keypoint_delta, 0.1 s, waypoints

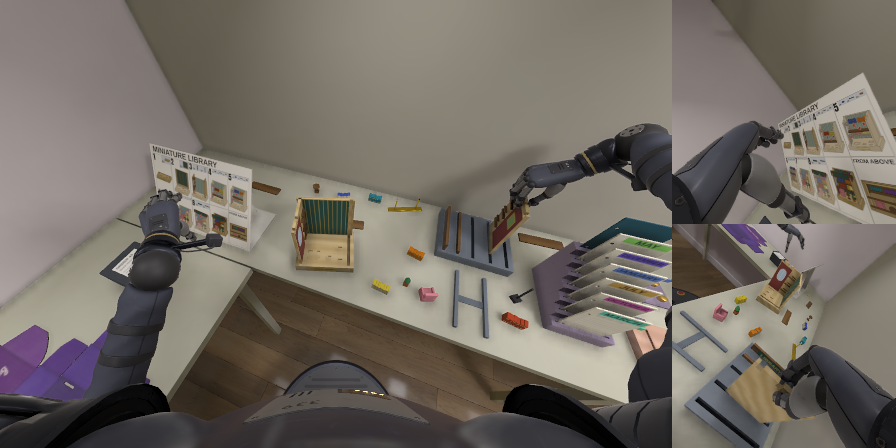R 517 456 425, 0 100 1, -98 0 22, 3, tips 16 37 124, 21 56 126, 4 54 125, -12 51 122, -28 51 109. L -397 451 375, -27 76 58, 32 64 -69, 96, tips 15 12 123, 21 -106 124, 4 -106 125, -13 -107 122, -28 -104 102. Base. Head 0 52. Camera 667, 0 79 62, 100 0 0

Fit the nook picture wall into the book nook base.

R501494501495499499503499497t502521492i499488495m500496498r501496498l500500500 L500501499499499501499499501 B500500501 E501499
